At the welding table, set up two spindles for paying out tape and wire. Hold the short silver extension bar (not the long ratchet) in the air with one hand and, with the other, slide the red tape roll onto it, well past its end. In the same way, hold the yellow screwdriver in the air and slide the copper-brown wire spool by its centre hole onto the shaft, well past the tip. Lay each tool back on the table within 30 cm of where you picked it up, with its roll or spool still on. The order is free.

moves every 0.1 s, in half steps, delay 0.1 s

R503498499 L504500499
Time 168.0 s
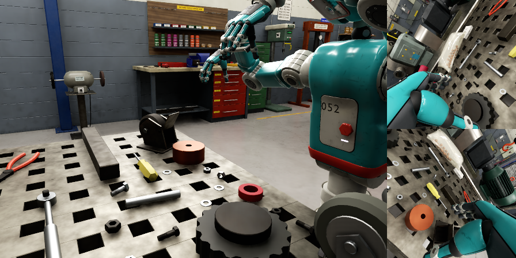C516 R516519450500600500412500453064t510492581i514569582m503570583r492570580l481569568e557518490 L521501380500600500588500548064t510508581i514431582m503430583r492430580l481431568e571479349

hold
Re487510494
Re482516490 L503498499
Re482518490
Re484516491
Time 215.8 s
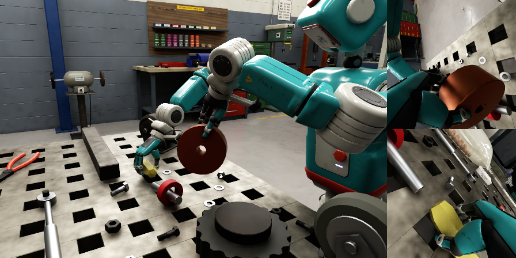C516 R471575410507599489416500446020t511515582i514546583m503544582r492544580l482544572e521513452 L507539380458590492478482404038t510491582i514443584m503443583r492443580l482442572e560522346

hold
R506482500t498516495m500497499
R506468500502498501500
R510456501504494501500
R513452504504490501500
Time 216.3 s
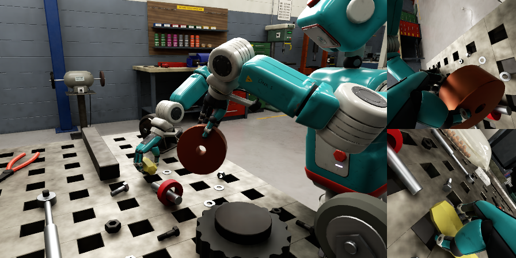C516 R471572410507599490416500445020t511515582i514546583m503544583r492544580l482544572e522512452 L507539380458590492478482404038t510491582i514443584m503443583r492443580l482442572e560522346

R516456508505480504500
R520466511509472505500 Lt501467488i499513500
R523472514511468506500
R525476514511466504500 L505492497
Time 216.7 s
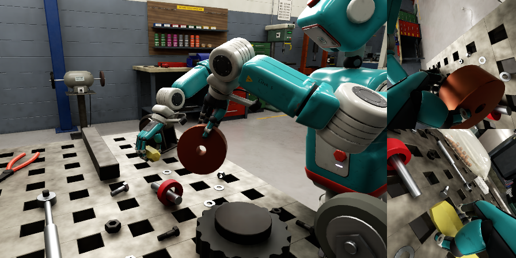C516 R473564412506600495424501435020t511515582i514546583m503544583r492544580l482545572e524509457 L507539380458590492478482404038t510491582i514442584m503443583r492444580l482442572e560522346

R525478513511466504500 L506492496499498502500
R525480513511464504500 L506492494
R525480513511464506500 L506492494497498503500
R526480511511464506500t497516496l502498500 L506492496
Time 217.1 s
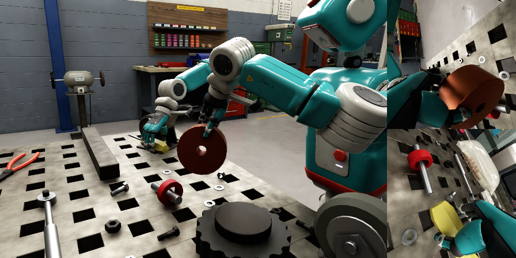C516 R477560415503600504443505418020t511515581i514546583m503544583r492544580l482545572e526509461 L507539379458590492479481404038t511491582i514442584m503444583r492444580l482442572e560522346

R528482511511464506500 L508492496
R528484511509464505500 L508492494499500502500
R526484511509464505500
R527486509510464503500 L506494496499498502500
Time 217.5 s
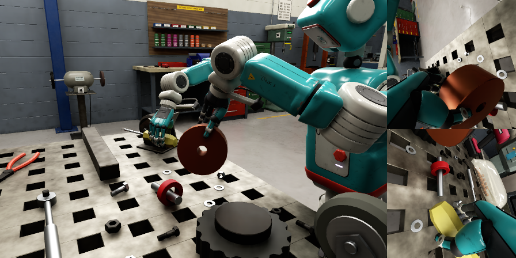C516 R481556418497599511466509407020t509515582i514546582m503544583r492544580l482545572e528510465 L507538378457590490480480404038t511491582i514442584m503444583r492444580l482442572e561521345

R529488509510464503500 L506494496
R529488509509464505500 L506494496
R529488507509464505500 L508494496499500502500
R527490507507464504500t499516495l501498499 L508494496
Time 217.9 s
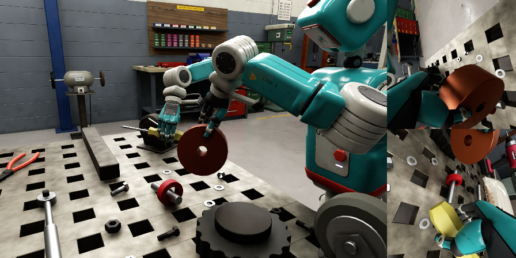C516 R486554420490598516491515402020t509515582i514546582m503544583r492544580l482545572e529510467 L507538377456589490480479404038t511491582i514442584m503444583r492444580l482442572e561522345

R527492507507464504500 L506494496
R529492507507464504500 L505494497499500502500
R529494507507464504500 L507494498
R530494506508464502500 Lt498467487
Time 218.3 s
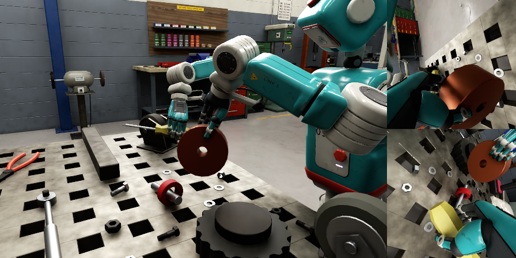C516 R491553421483597517517520403020t510515582i514546582m503544583r492544580l482545572e530510469 L507538376456589489481479404038t511491582i514442584m503444583r492444580l482442572e561522344

R530496506508464502500 L507496498
R530498506507464504500
R530498506505464504500 L506496500
R530498504506464502500t500516496r500496499l500498500 L506496500
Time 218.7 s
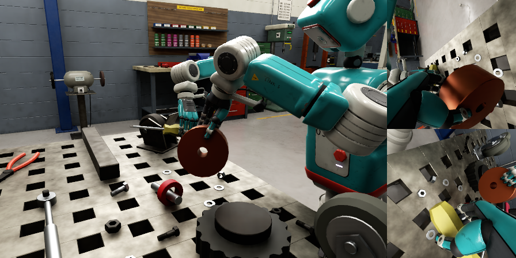C516 R496552423475595517541526412020t510515581i514546582m503544583r492544580l482545572e531510470 L507538376456589489481479404038t511491582i514442584m503444583r492444580l482442572e561522344

R530500504506462502500 L506498500500500500500
R531502502505462504500 L507498498
R531502502505462504500 L508498501
R531504502505464504500 L508496501500500500500
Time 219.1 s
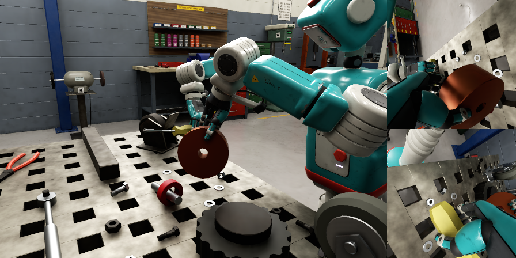C516 R501553423469594513562530427020t510515582i514546582m503544583r491544580l482545572e532511471 L508539376456589489480479404038t511491582i514442584m503444583r492444580l482442572e562522344

R531504502506464502500 L506498500
R531506502506462502500 L506498502502502501500
R531506502506462502500 L506498502
R532508500506462502500 L508498502501502498500
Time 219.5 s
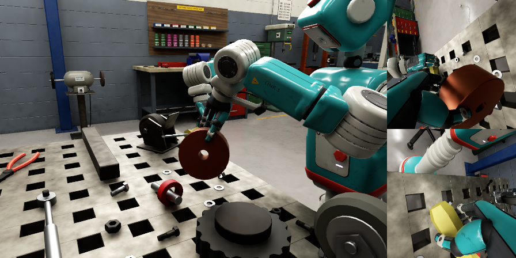C516 R507554424465593507579534448020t510515582i514546582m503544583r491544580l482545572e532511472 L508540376456589490480479404038t511491582i514442584m503444583r492444580l482442572e562523343

R532510500506462502500 L508500502
R530510499504464501500 L508500502
R526508498502472501500 L506498502502500501500
R520504498502480501500 L506496500
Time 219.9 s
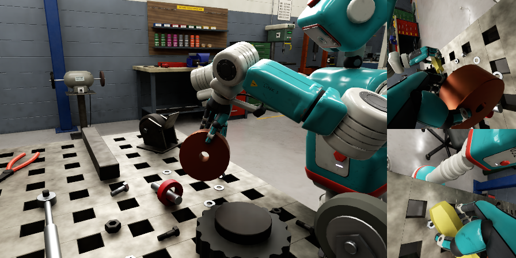C516 R512556423463593501589536472020t510515582i514546582m503544583r491544580l482545572e532511472 L508541377457590491479480404038t511491582i514442584m503444583r492444580l482442572e561524344

R511502499501488503500r501496498l502497500
L506494500500502500500
R504498501500500500500
hold
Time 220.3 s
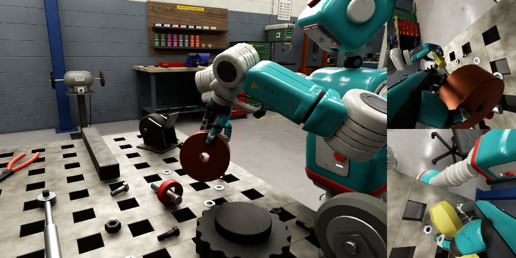C516 R515557423462592498591537482020t510515582i514546582m503544583r492544580l482545572e532511472 L508541377458590492478481404038t511491582i514442584m503444583r492444580l482442572e561524344

hold
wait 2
R503498499
hold
hold
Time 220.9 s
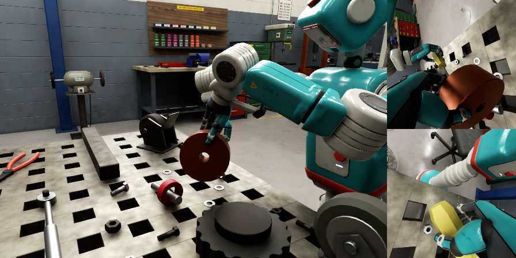C516 R514557423462592498591537481020t510515582i514546582m503544583r492544580l482545572e532511471 L508541377458590492478481404038t511491582i514442584m503444583r492444580l482442572e561524344

hold
L501494504500504500500
L492494510500510500500
L486494517501516498500
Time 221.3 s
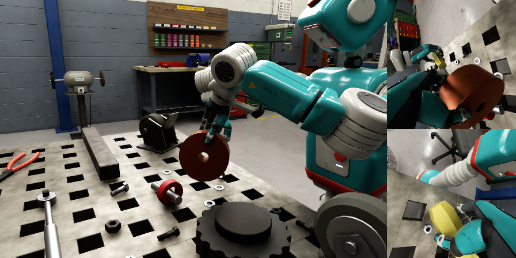C516 R514557423462592498591537481020t510515582i514546582m503544583r492544580l482545572e532511471 L508541377458590493476481405038t511491582i514442584m503444583r492444580l482442572e561524344

L484494518501518498500e480474548
L487494515501516498500e484474548
L493494508502510501500e488478536
Re496498494 L501494504502506501500
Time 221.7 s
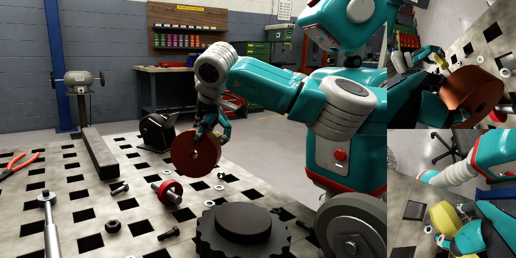C516 R514557423462593498591537481020t510515582i514546582m503544583r492544580l482545572e532511471 L503541381459591498465482408038t511491582i514442584m503444583r492444580l482442572e558520352

hold
Rm500498500r500497499l500498499
hold
hold
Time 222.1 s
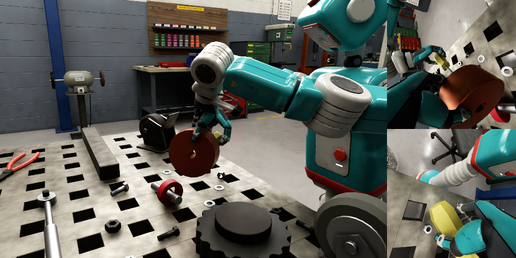C516 R514557423462593498591537481020t510515582i514546582m503544583r492544580l482545572e532511471 L503541381459591499463483409038t511491582i514442584m503444583r492444580l482442572e557519355

L512494502
L515496507497498501500e499492496
L515498513e501490496
L516496516
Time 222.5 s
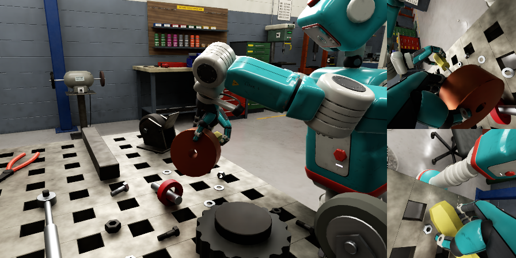C516 R514557423462593498591537481020t510515582i514546582m503544583r492544580l482545571e532511471 L503541382459591498464482409038t511491582i514442584m503444583r492444580l482442572e557519354

L514496515
L511496512
hold
hold
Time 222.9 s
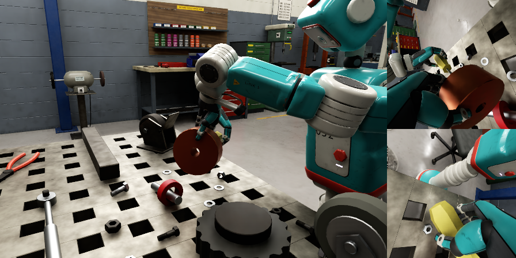C516 R514557423462592498591537481020t510515582i514546582m503544583r492544580l482545571e532511471 L505542385459591498464482409038t511491582i514442584m503444583r492444580l482442572e558519353

hold
L509494505
L511492512500502500500e500490506
L514494521e498486506
Re496496492 L517496531e500484506
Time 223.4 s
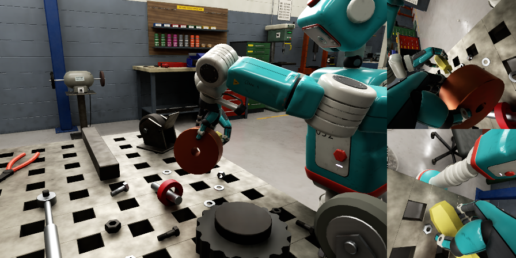C516 R514557423462593498591537481020t510515582i514546582m503544583r492544580l482545571e532511471 L505542386459591498464482409038t511491582i514442584m503444583r492444580l482442572e558518353

L519498538e499486510
Rm500497499l502498500 L520500540e498486512
L520500540e501488511
L519500538i500513499r501507500
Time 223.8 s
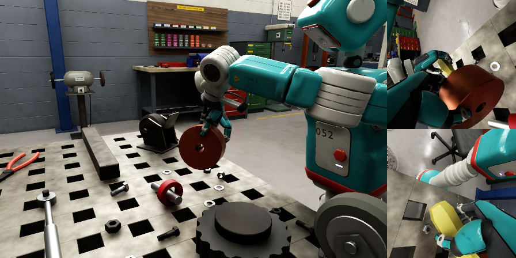C516 R514557423462592498591537481020t510515582i514546582m503544583r492544580l482545572e532511471 L507543394459591498463482409038t511491582i514442584m503444583r492444580l482442572e558515354

L517498531
L514498521
L510496509
hold
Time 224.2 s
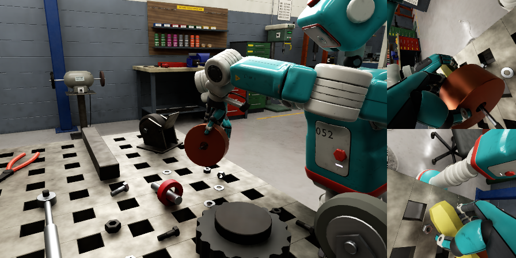C516 R514557423462592498591537481020t510515582i514546582m503544583r492544580l483545572e532511471 L510544401459591498463482409038t511491582i514443584m503443583r493444581l482442572e557514355

hold
R492506506498496499500 L499498502503496505500
R480512510494490498500 L491504503506492506500
R468516515494486498500 L483510507510488509500
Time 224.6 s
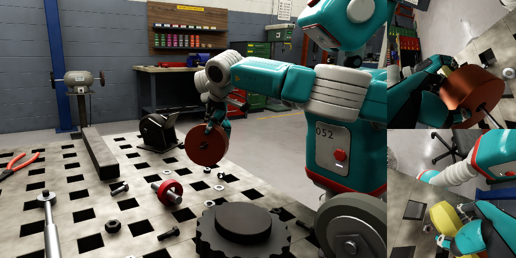C516 R514557423462593497591537482020t510515582i514546582m503544583r492544580l483545572e532511471 L509544401458591498464482408038t511491582i514443584m503443583r493444581l482442572e557514355

R458516518498482499500l500498500 L478514510513484511500
R456518519500482500500 L475516511515482511500
R456518517501482498500 L475516511513482511500
R460520514499482497500 L480518510511484510500
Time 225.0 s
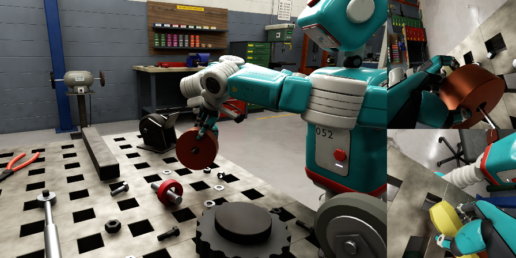C516 R505562427464593490593535492020t510515582i514546582m503544583r492544580l482545572e530512470 L504548403453588501475488404038t511491582i514443584m503444583r493444581l482442572e557518356

R467524512497484497500 L484520510511486510500
R478530510496490494500 L490524505508490509500
R490534505492494491500 L497526503504494506500
R497532501489496488500 L502522501
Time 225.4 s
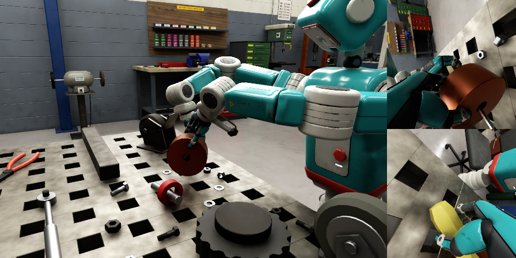C516 R497567429469594485595532502020t510515582i514546582m503544583r492544580l482545572e527514466 L499553405447585503485494401038t511491582i514443584m503444583r493444581l482442572e556522357

R502528501489498488500 L506516500
R506522500489500488500e487510481 L506510500
R507516498489500488500 L506504500
R504508499492498493500
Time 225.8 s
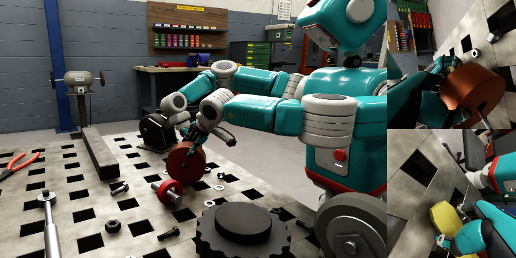C516 R497574429478595477597523501020t510515582i514546582m503544583r492544580l482545572e525517463 L498558406446584503487495401038t510491582i515443584m503444583r493444581l482442572e556525357

R504502499 Lt501467488r500506500
hold
hold
hold
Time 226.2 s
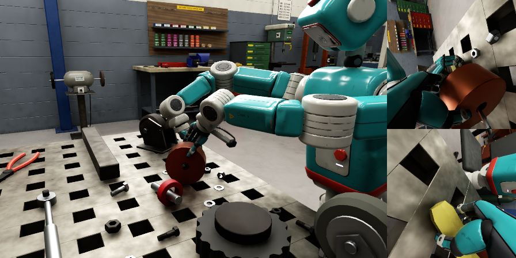C516 R497575429481594473598520501020t510515582i514546582m503544583r492544580l482545572e525517463 L498559406446584503487495401038t510492582i514443584m503444582r492444581l482442572e556526357

hold
L506496500
hold
L506496500
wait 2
Rt499512497i500494499m500498499r500498499l501498500 Lt500473493i499509500m500512497r500505500
Rt500504500i500498500m500499500r500499500l500499500 Lt500491499i500503500m500504499r500502500
Rt500499500i500501500m500501500r500501500l500501500 Lt500501500i500499500m500499500r500499500l500499500
Rt500497500i500503500m500503500r500503500l500503500 Lt500503499i500497500m500497500r500497500l500497499
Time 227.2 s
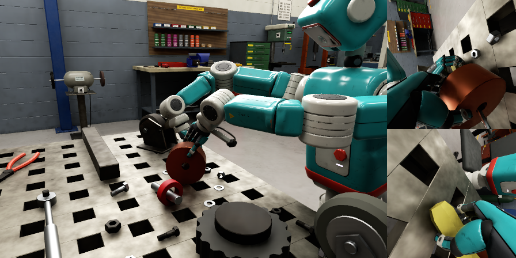C516 R497575429481595473598520501021t510514582i514546583m503544583r492544580l482545572e525517463 L498558406446584503487495401040t511493582i514443584m503443582r492444581l482442572e556526357

Rt500496500i500505500m500506500r500505500l500505500 Lt500504499i500496500m500495500r500494500l500495498
Rt500489500i500511500m500513500r500511500l500512500 Lt499513499i500492499m500490500r500491499l500493497
Rt500492500i500509500r500511500 Lt499510500i500492499m500495500r500495499l500496498
Ri500508500l501506500 Lt499505500i500494499
